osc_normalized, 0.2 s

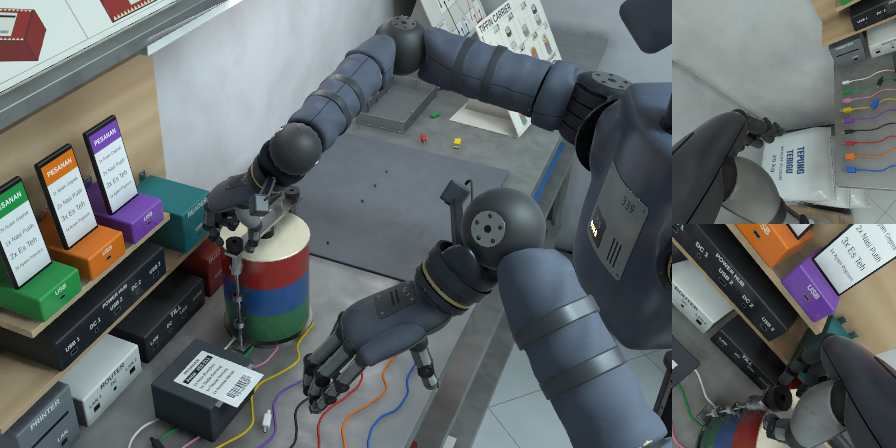R 631 -196 223, -3 -14 -99, 93 -36 2, 21, tips 15 22 124, 15 72 126, 6 43 74, -10 40 65, -21 39 59. L 475 270 375, 0 0 -100, -100 0 0, 96, tips 15 12 123, 21 -106 124, 4 -106 125, -13 -107 122, -28 -104 102. Base. Camera 574 861 973, -8 -82 -56, -100 8 2

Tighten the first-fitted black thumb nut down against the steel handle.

[0.001, 0.001, 0.017, 0.000, 0.000, 0.000, 0.56, 0.000, 0.000, 0.000, 0.000, 0.000, 0.000, 0.000, 0.000, 0.000, 0.000, 0.000, 0.000, 0.000, 0.000, 0.000, 0.000, 0.000, 0.000, 0.000, 0.000, 0.000, -1.00, 0.000, 0.000, 0.000, 0.000, 0.000, 0.000, 0.000, 0.000, 0.000, 0.000, 0.000, 0.000, 0.000, 0.000, 0.000, 0.000, 0.000, 0.000]
